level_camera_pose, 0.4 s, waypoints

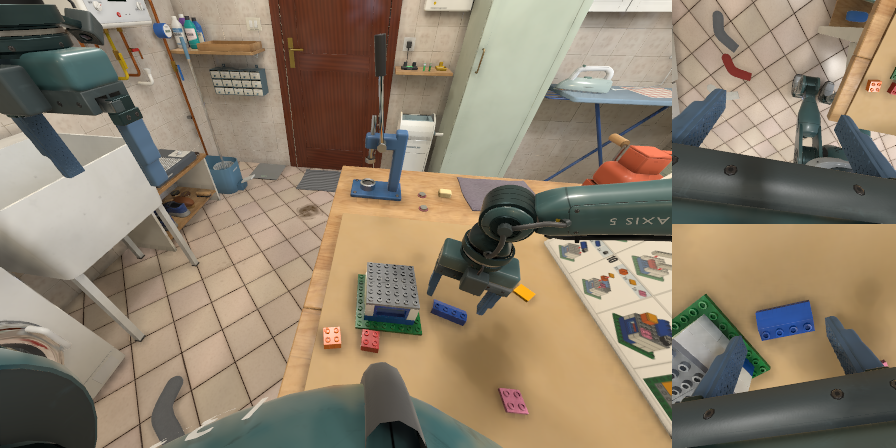R 229 417 260, -1 100 1, 90 1 -44, 80. L -274 150 269, 0 100 0, 99 0 -16, 110. Base. Camera 486, 0 66 75, 100 0 0
R557604315499600501590501456080 L431537317500600500599500484110 B500500500

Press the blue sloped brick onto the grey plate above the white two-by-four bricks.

R557613315499600500589501455080 L431538317
